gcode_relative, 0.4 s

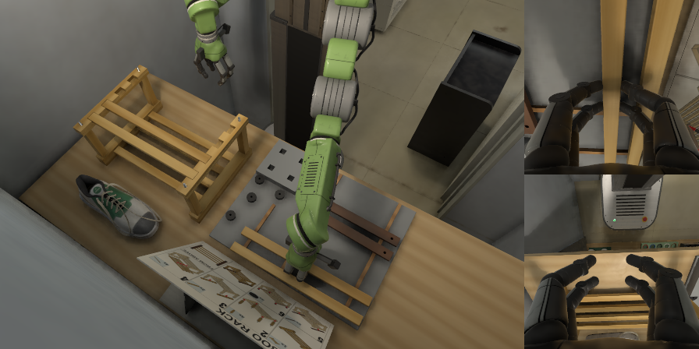R 222 -155 145, 0 0 -100, 0 100 0, 42, tips 18 -29 147, 18 29 147, -18 29 147, -18 -28 147. L 563 377 28, -1 0 -100, 100 4 -1, 21, tips 18 18 146, 18 -19 146, -18 -18 146, -18 19 146. Base. Camera 835 484 1024, -39 -31 -87, -56 83 -4

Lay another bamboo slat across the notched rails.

T2 G91 G1 X-0.2 Y0.8 Z11.1 A0.0 B0.0 C0.0 S4.8
T2 M100 (thumb) 0.0 -7.2 -3.6
T2 M100 (index) 0.0 9.8 -6.0
T2 M100 (middle) 0.0 9.6 -5.9
T2 M100 (ring) 0.0 -9.3 -5.7
